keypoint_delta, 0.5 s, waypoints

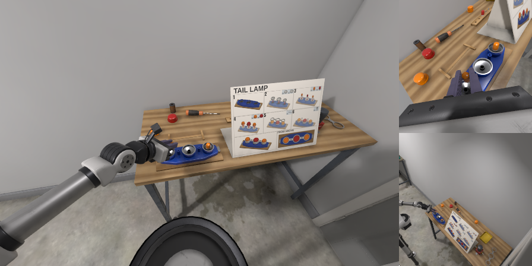R -109 438 371, 45 57 69, 84 0 -55, 17. Base. Camera 538, 0 71 70, 100 0 0

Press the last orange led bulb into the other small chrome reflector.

R482511495510500493494500502 B500500500
